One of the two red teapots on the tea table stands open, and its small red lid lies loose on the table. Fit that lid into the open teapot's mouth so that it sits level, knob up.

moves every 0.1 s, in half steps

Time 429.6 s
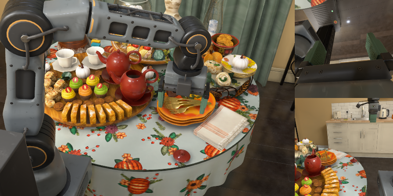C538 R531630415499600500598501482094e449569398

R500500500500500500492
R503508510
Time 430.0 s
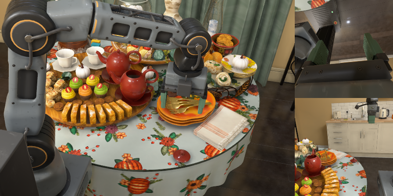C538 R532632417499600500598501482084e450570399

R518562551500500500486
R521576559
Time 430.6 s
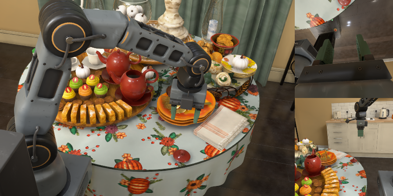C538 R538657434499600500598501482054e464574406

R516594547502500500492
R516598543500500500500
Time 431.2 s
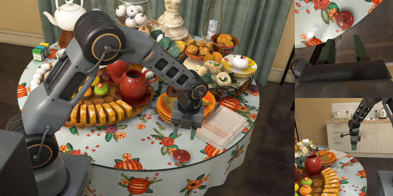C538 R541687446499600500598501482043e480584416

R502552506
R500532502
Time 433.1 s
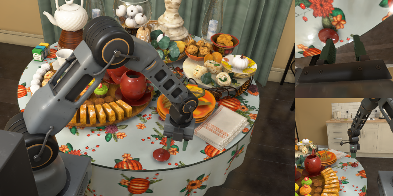C538 R536700447500600500598500482042e484588420

R490500501
hold
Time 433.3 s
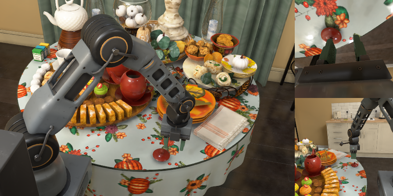C538 R535701447500600500598500482042e483588420

hold
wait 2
R476504500502500500500
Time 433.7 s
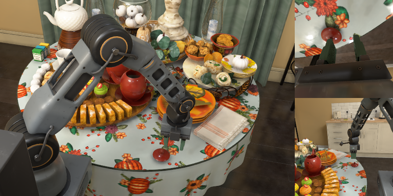C538 R535700447500600500598500482042e483588420

R454512500502500500495
R448526500
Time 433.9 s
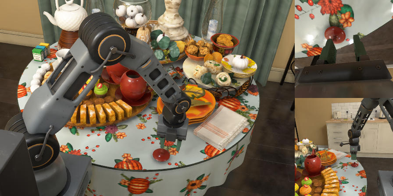C538 R530701447500600501598500482042e482586420

R464536499500500500490
R480536500
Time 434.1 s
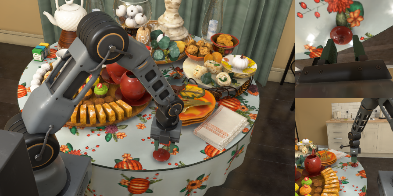C538 R527704447500600501598500482039e481587421

R490528499
R496516500
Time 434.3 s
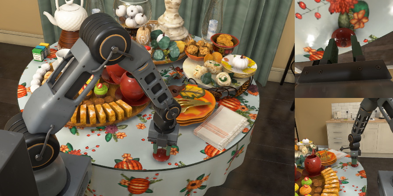C538 R525708447500600501598500482032e483588422

hold
hold
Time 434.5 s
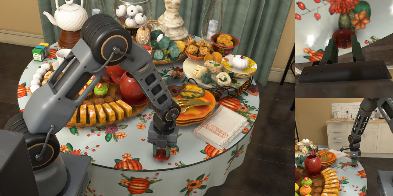C538 R525709447500600501598500482032e483588422

hold
R502500500500500500468
hold
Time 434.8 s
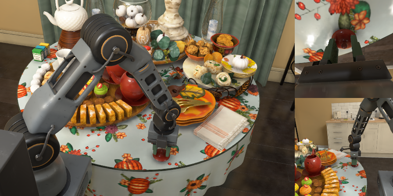C538 R525709447500600501598500482031e483588422

hold
hold
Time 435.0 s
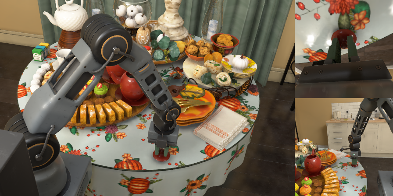C538 R525709447500600501598500482014e483588422

hold
hold
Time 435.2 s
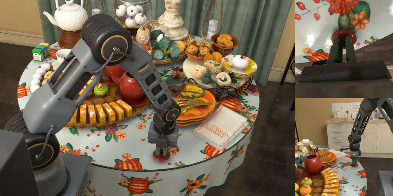C538 R525709447500600501598500482012e483589422

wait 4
R500480500
R500454500
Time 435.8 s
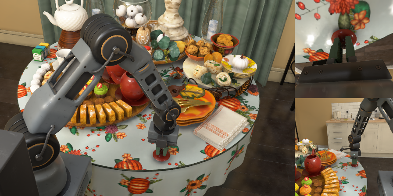C538 R525709447500600501598500482012e482588422

R498424500
R498404500
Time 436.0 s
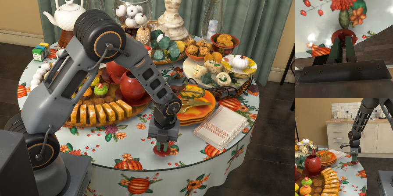C538 R525700447501600501598500482012e478584419

R498394502
R498390504
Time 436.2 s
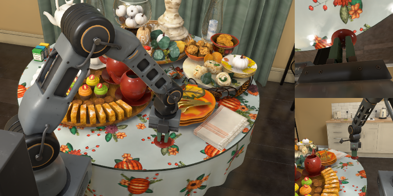C538 R525689447501600501598499482012e472579416

R497390510
R493390519
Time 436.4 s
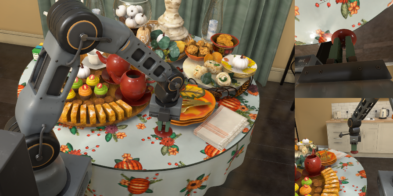C538 R524678448501600501598499482012e466576413

R487400535
R480410556
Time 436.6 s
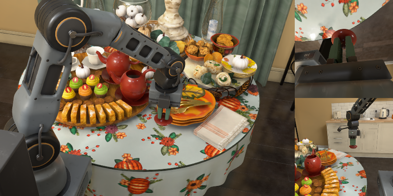C538 R523667451501600501598499482012e461574411

R472434577
R467458593
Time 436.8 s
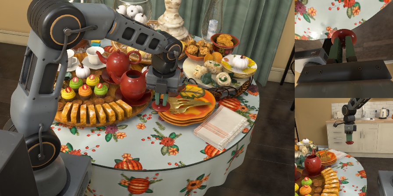C538 R520659459501600500598499482012e459573412

R464480601
R462492605
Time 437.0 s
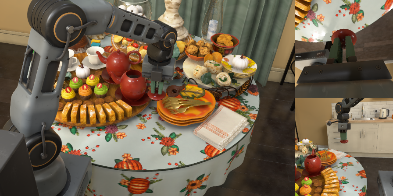C538 R517657469501600500598499482012e459574415

R460500606
R462506605
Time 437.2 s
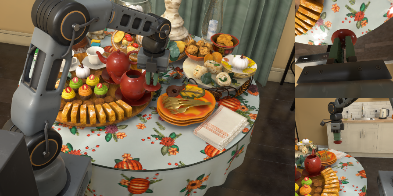C538 R513656480501600500598499482012e460576420

R463508607
R463510607
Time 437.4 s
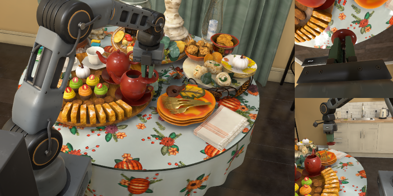C538 R509657491500600500598500482012e461578426

R462510603
R462512601
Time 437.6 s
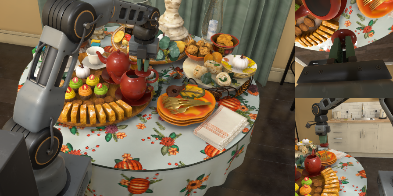C538 R505658501500600500598500482012e461582433

R467512591
R472510579
